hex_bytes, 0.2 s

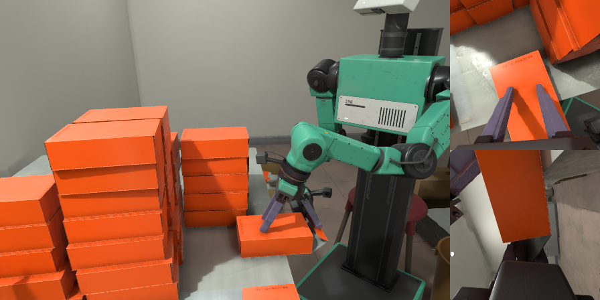R 224 488 659, 6 0 -100, 29 96 2, 22. L 86 456 654, -40 91 8, 20 0 98, 40. Camera 522, -1 37 93, 100 4 0

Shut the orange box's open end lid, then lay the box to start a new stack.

8507A48027FC7FE91BBB6800800800800800800800
